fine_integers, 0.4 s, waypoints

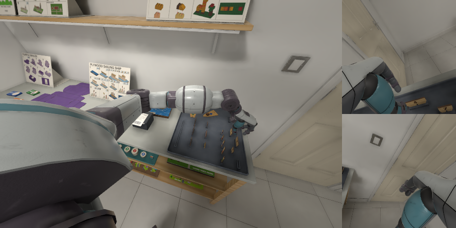R 648 -246 496, 0 0 -100, 100 0 0, 119, tips 21 -14 152, 30 130 154, 6 130 155. L 755 85 92, 4 -8 -100, -68 73 -9, 15, tips 22 -33 154, 23 -82 155, 9 -54 93. Base. Head 48 44. Camera 175 60 639, 49 53 -69, 74 -68 0
64821,-24646,49615,-22193,-22214,-28,11900,2126,-1356,15191,2995,12957,15361,573,13025,15452,75467,8537,9217,-11454,29122,-1397,1450,2152,-3338,15355,2279,-8221,15516,878,-5436,9271,0,0,0,8294,7673

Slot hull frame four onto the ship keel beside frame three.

64809,-24621,49620,-22194,-22215,-26,11900,2124,-1353,15192,2996,12954,15362,572,13023,15453,75234,8191,6205,-11458,29122,-1401,293,2162,-4159,15358,2453,-7336,15525,876,-5385,9290,4,23,3,8292,7674
